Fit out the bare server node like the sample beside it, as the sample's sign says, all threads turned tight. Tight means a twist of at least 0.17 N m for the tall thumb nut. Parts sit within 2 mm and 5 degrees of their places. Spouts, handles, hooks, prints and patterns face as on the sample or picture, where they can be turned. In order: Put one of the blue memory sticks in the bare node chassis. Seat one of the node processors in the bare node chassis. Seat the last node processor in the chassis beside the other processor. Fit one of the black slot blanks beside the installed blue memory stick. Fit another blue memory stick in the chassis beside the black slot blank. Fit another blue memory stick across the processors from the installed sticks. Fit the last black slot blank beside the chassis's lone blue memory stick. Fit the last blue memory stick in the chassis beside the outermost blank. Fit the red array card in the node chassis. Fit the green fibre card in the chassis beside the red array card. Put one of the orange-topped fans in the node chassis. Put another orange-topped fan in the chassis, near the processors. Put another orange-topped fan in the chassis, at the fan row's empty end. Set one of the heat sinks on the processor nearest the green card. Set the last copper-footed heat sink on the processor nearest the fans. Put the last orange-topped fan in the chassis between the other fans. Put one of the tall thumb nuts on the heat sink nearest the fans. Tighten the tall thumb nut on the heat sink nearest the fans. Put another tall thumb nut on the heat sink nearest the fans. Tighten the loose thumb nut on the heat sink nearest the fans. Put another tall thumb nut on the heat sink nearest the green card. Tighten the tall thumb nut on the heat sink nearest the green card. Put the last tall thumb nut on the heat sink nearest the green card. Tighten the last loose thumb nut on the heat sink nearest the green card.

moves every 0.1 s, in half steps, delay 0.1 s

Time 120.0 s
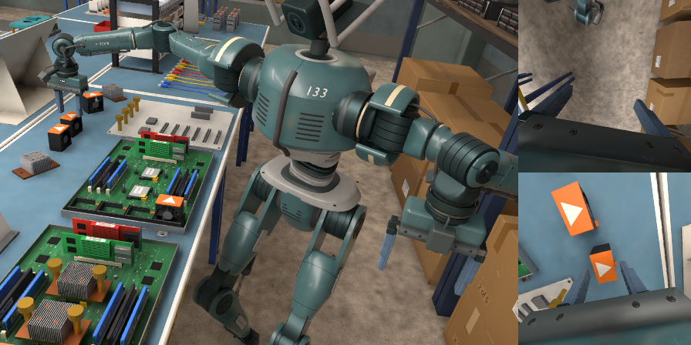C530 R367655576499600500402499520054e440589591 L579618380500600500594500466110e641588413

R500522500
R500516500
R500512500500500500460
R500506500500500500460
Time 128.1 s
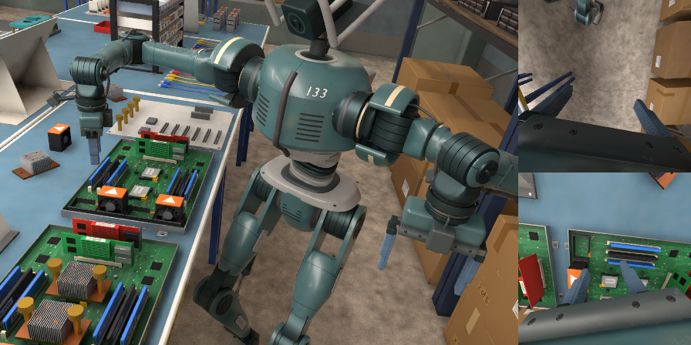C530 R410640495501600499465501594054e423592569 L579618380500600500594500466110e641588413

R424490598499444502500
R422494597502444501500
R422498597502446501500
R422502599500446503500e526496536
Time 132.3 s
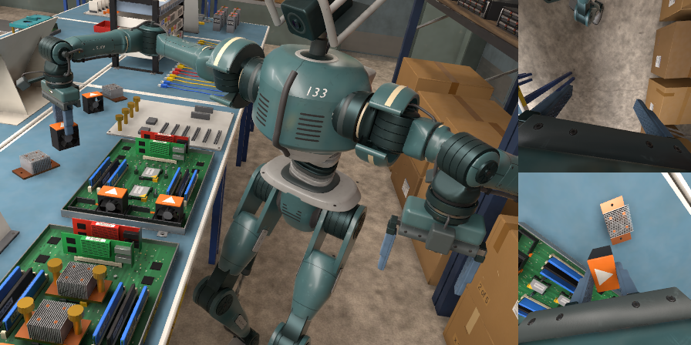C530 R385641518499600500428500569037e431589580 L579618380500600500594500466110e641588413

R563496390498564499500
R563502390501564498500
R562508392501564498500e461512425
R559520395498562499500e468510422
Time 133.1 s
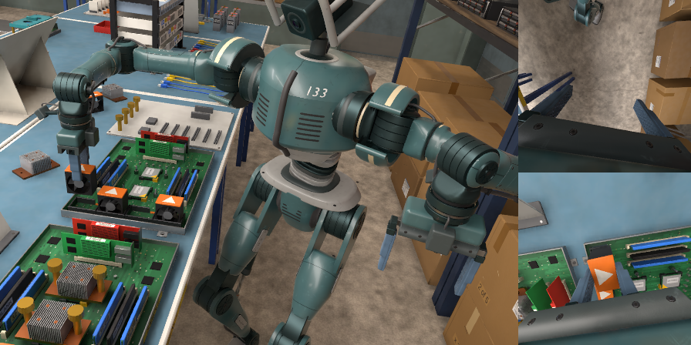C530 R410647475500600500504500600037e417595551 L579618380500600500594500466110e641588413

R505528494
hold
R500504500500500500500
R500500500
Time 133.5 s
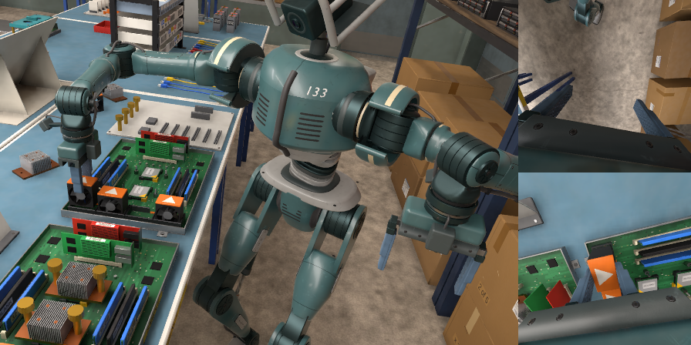C530 R411652473500600500509500600037e416597548 L579618380500600500594500466110e641588413

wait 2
R500500500
R501502498502500501500
R503504500
R502504501502498501500
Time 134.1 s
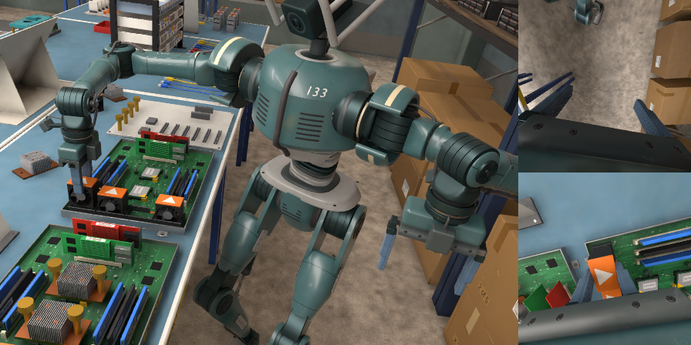C530 R411653472500600500509500600037e416597548 L579618380500600500594500466110e641588413

R502508501
R500512500
R500514500
R500514500
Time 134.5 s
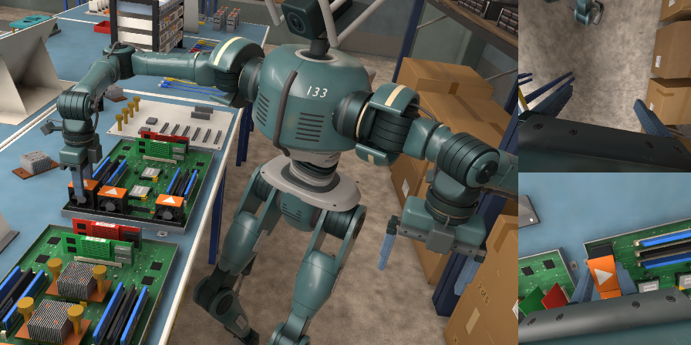C530 R411655473499600501508499600037e416598548 L579618380500600500594500466110e641588413

R500514500
R500512500
hold
R500508500
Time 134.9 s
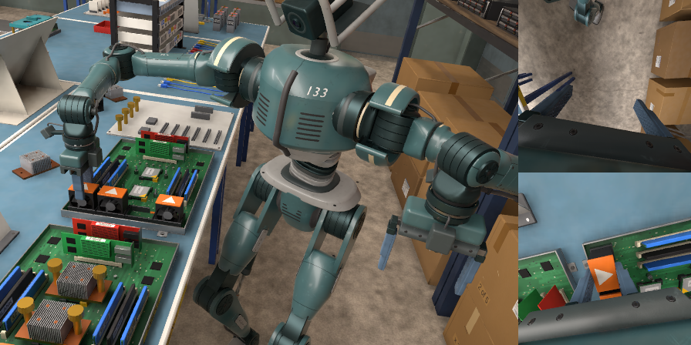C530 R412657473499600501508499600037e416598548 L579618380500600500594500466110e641588413

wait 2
R500514500
R500522500
R500528500
R500532500
R500534500
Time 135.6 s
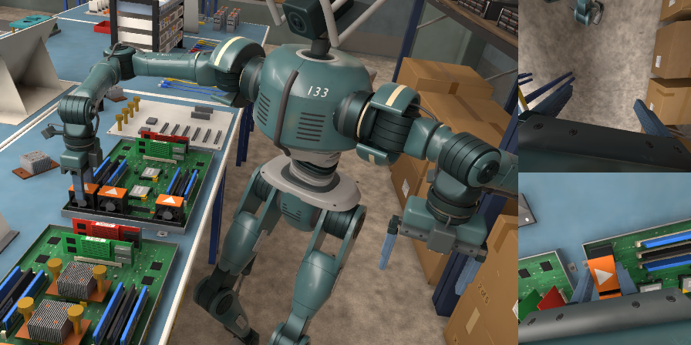C530 R412657473499600501508499600037e416599547 L580618380500600500594500466110e641588413

R500536500
R500538500
R500536500
R500526500
R500516500
R500504500
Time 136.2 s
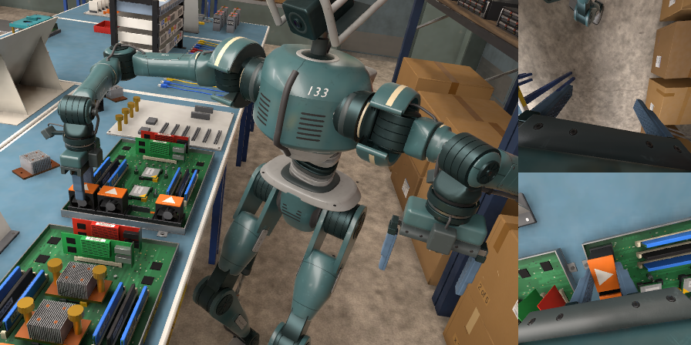C530 R412657473499600501508500600037e416599548 L580619380500600500594500466110e641588413

R500494500
R500492500
hold
hold
R500490500
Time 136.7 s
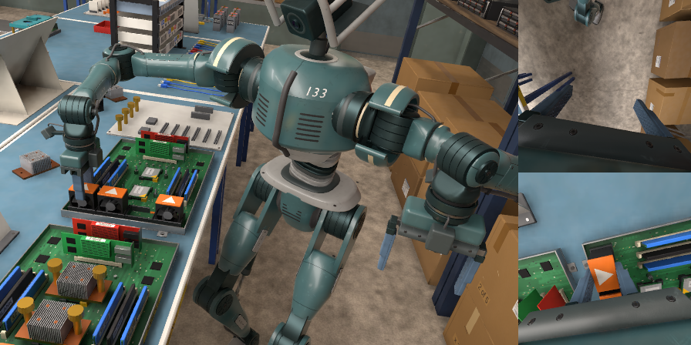C530 R412657473499600501508500600037e416599548 L579618380500600500594500466110e641588413

R500492500500500500513
hold
R500492500
hold
R500502500
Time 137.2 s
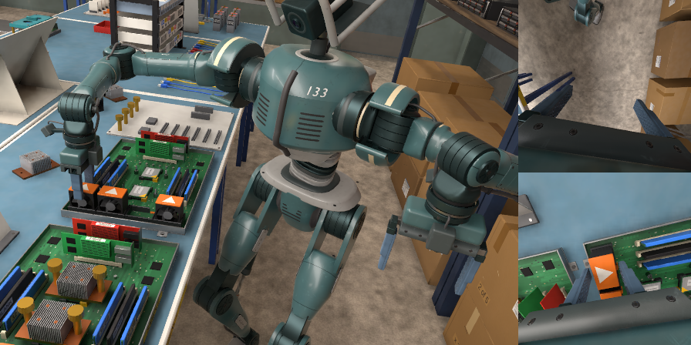C530 R412656473499600500509500600050e416598548 L579618380500600500594500466110e641588413

R500492500
R499480502
R492464507500502500500
R484452515500506500522
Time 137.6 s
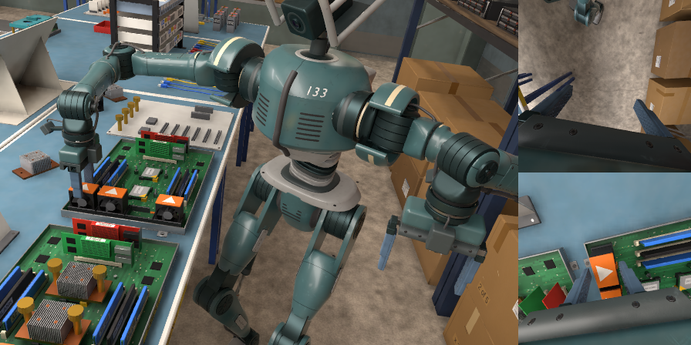C530 R411654473499600500509500600050e416598548 L579618380500600500594500466110e641588413

R460448535500512500500
R438454554500518500500
R423468568500524500500
R417482573500526500500
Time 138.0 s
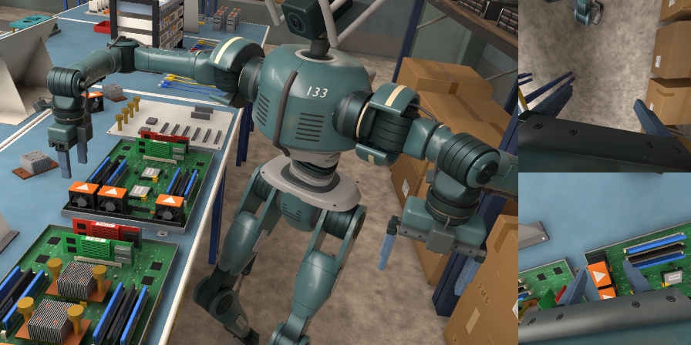C530 R401642482499600500520500598072e418594557 L579618380500600500594500466110e641588413

R415494576500526500500
R413502578500526500500
R415512576500526500500
R414522574500526500500
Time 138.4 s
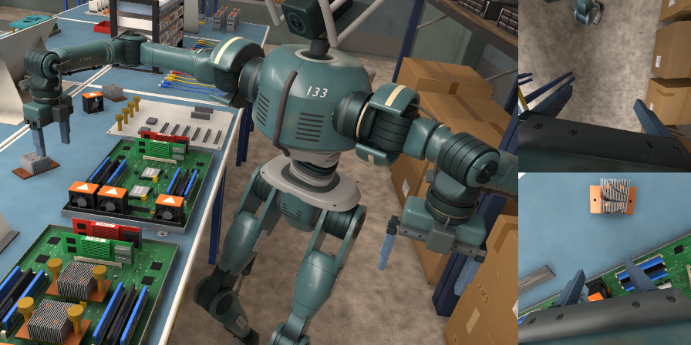C530 R385641497500600500536500593072e421593563 L579618380500600500594500466110e641588413

R420534568502524501500
R430544563502522501500
R449550547500516503500
R467550528499510502500
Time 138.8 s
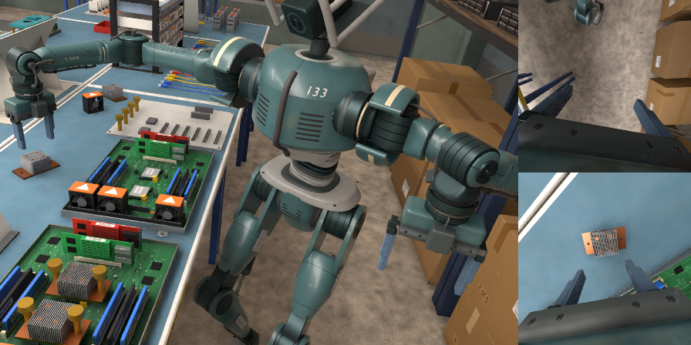C530 R366649513501600500554500584072e421594565 L579618380500600500594500466110e641588413

R486540512
R495526504
R500512500502500501500
hold
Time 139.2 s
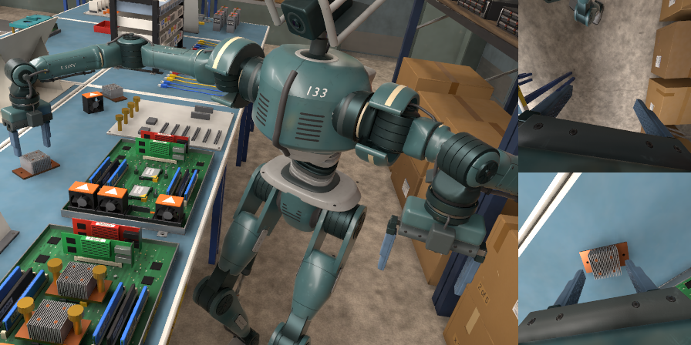C530 R363657516500600499557500582072e421595564 L579618380500600500594500466110e641588413

hold
hold
R500508500
R503514500499502502500
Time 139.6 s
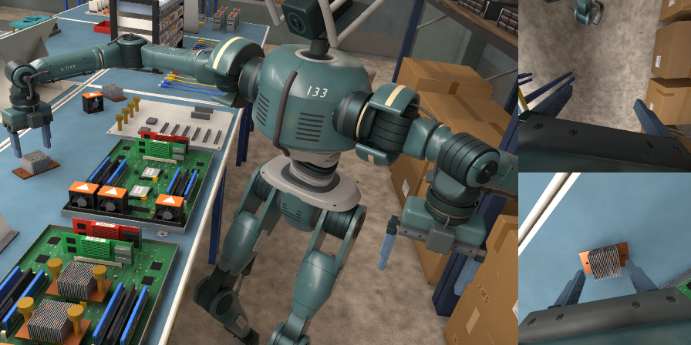C530 R363658516500600500557500582072e421595564 L579618380500600500594500466110e641588413

R503520500
R502522501
R500522500
R500520500
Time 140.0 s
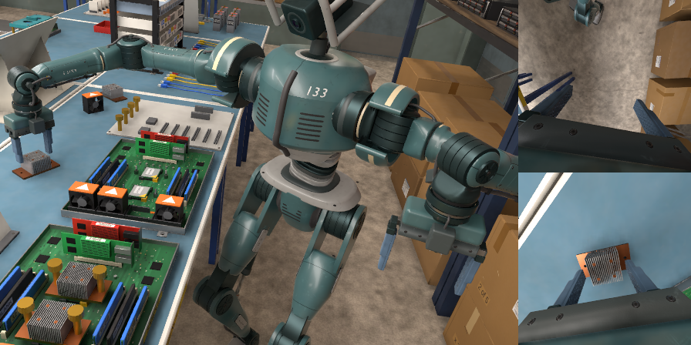C530 R363662516499600500558501582072e421596564 L579618380500600500594500466110e641588413

R500516500
R500510500
hold
hold
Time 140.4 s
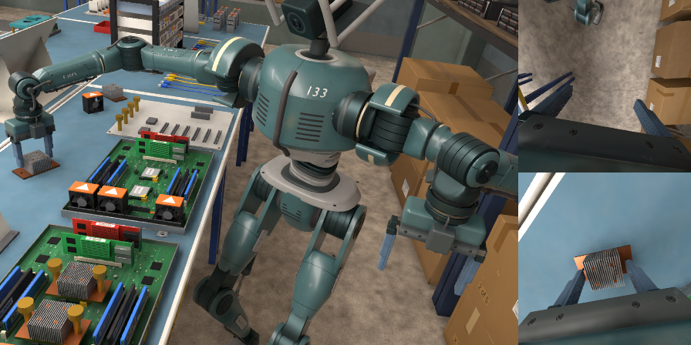C530 R363665516499600500558501582072e421596564 L579618380500600500594500466110e641588413

R500500500500500500476
hold
hold
hold
hold
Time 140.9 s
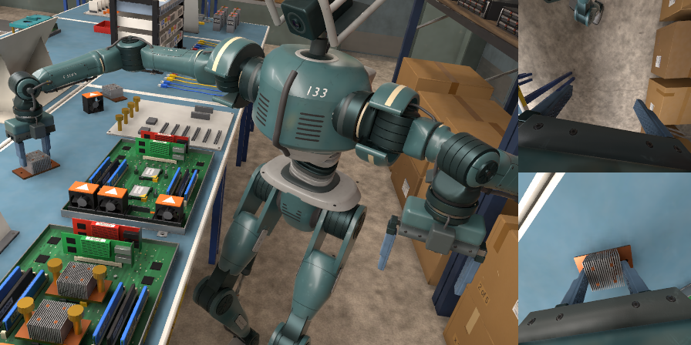C530 R363665516499600500557501582056e421596564 L579618380500600500594500466110e641588413

hold
R500498500
R500490500500500500490
R500478500
R501454498
R500434497
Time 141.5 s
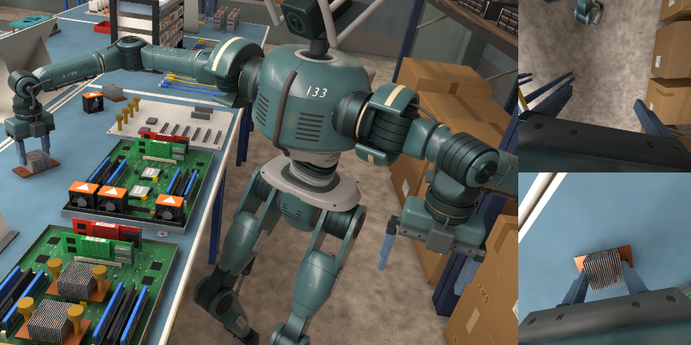C530 R363662516500600500558500582056e421596564 L579618380500600500594500466110e641588413

R498412499
R500402500
R500410500
R500426500e496484495 Le500502500
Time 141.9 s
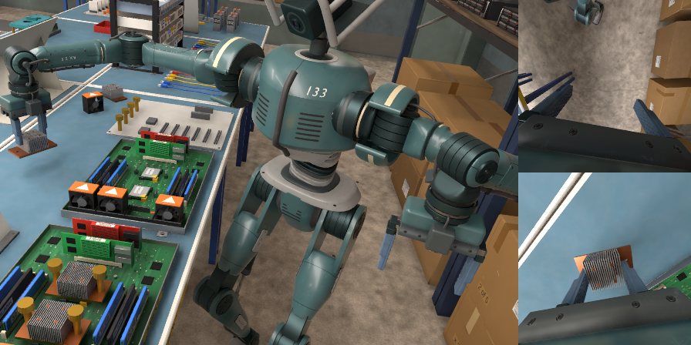C530 R363646516499600500558501582056e421593565 L579618380500600500594500466110e641588413

R501450498
R501468498
R500486500
hold
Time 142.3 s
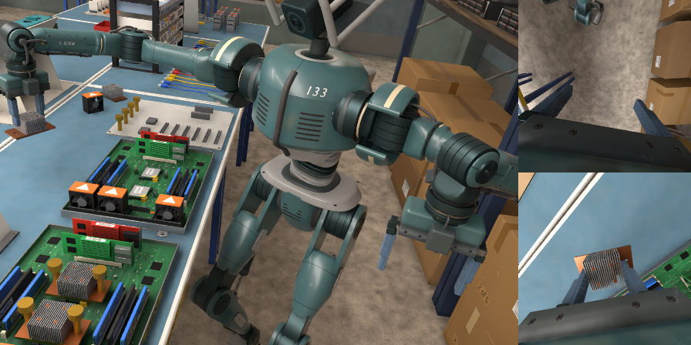C530 R363633516499600500558501582056e421591564 L579618380500600500594500466110e641588413

R500498500
hold
hold
B494497500
B484491500
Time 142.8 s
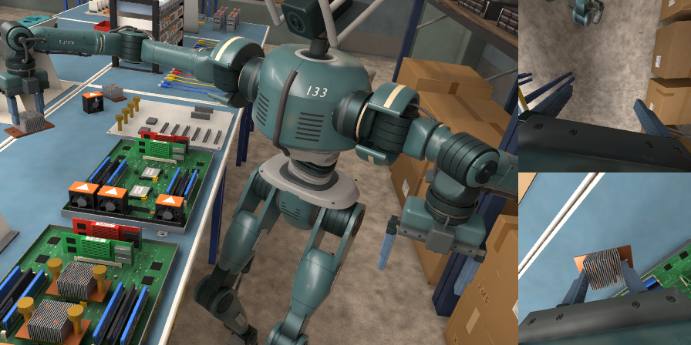C530 R363634516499600500558501582056e421591565 L579619380500600501594500466110e642588414

B472484500
B462479501
B454475501
B449472501
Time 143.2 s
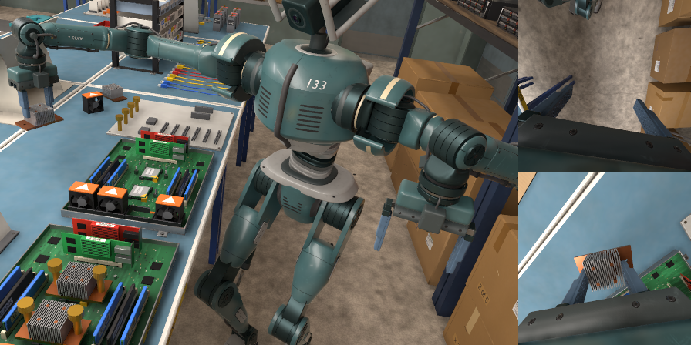C530 R365634531499600500557501582056e422591576 L581618395500600501594500466110e643588426

B446470501
B446470501
B448471500
B453474500
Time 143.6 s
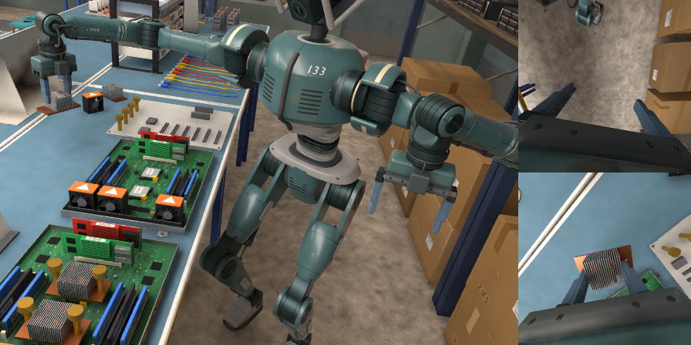C530 R368634561499600499557501582056e426591609 L585618425500600500594500466110e647588459

B461478501
B470484501
B481490500
B492496500
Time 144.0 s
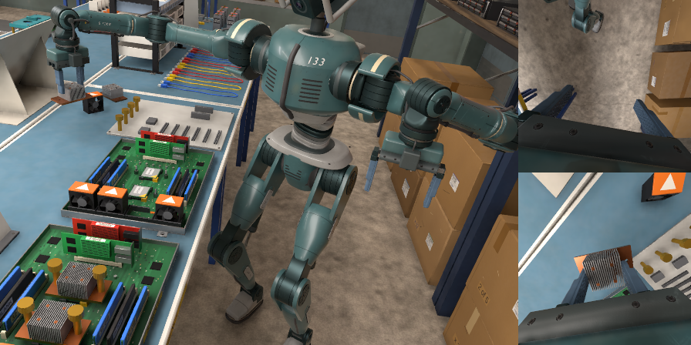C530 R370634576499600499557501582056e427591623 L587618441500600500594500466110e648588473

hold
hold
hold
hold
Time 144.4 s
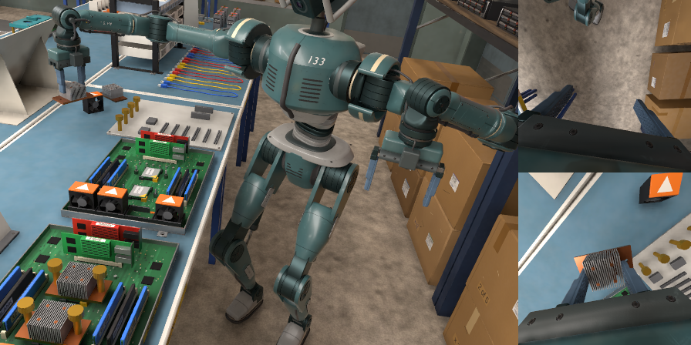C530 R370634576499600500557501582056e427591625 L587618441500600500594500467110e649588475

hold
hold
R505490496500496500500
R513484489500490500500
R528484478500478500500
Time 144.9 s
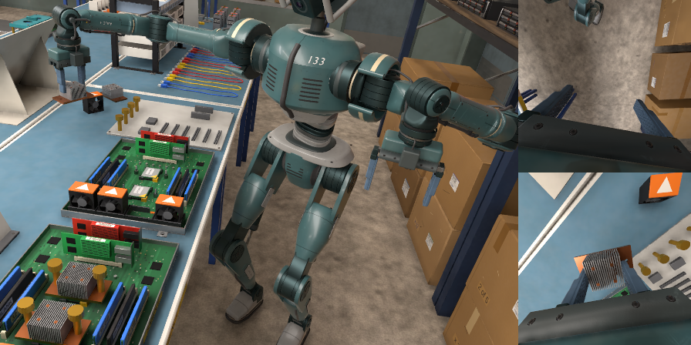C530 R370633576499600500556501583056e427591625 L587618441500600500594500467110e649588475

R543484465500464500500
R560488452500450500500
R575490441498440499500
R582494436500434497500
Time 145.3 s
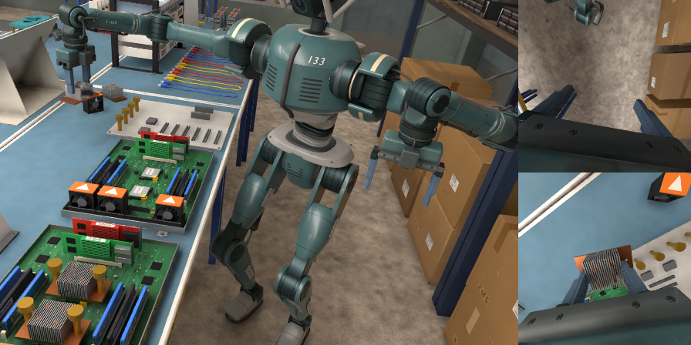C530 R379630569499600500533501594056e428591626 L587618441500600500594500466110e649588475

R584498432501430498500
R585504431500430500500
R585506431498430499500
R587508432498430499500
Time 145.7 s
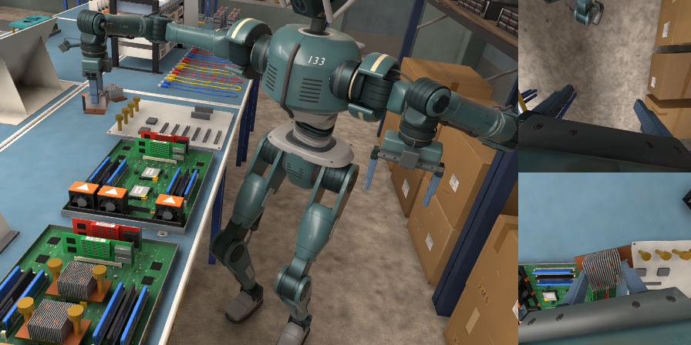C530 R397630554499600500481500598056e426592623 L587618441500600500594500466110e649588475

R587510432500430500500
R584514432500430500500e485504449
R583518434498430499500e487504443
R583522434498432499500e488508442
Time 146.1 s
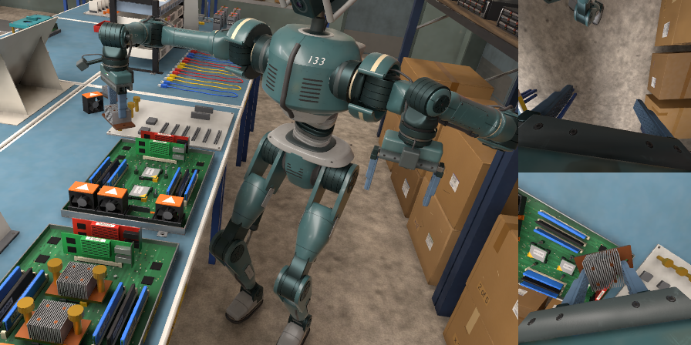C530 R418634538500600500428500570056e423593610 L587618441500600500594500466110e649588475

R582528436500434500500
R576536439500436500500
R569546446500442500500
R549550459498458499500
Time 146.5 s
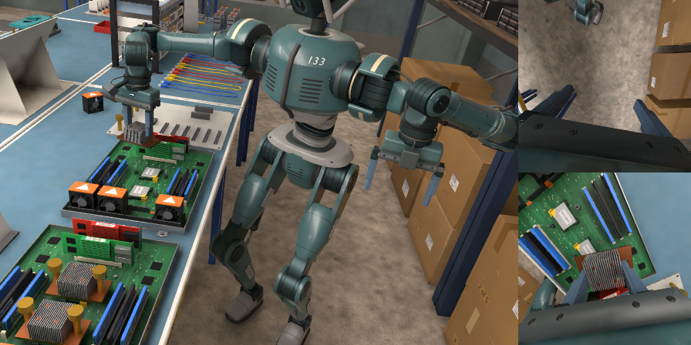C530 R436642524500600500404500526056e421597596 L587618441500600500594500467110e649588475

R533548475498474499500
R515536489500488500500
R504524498
R500510500500500500500
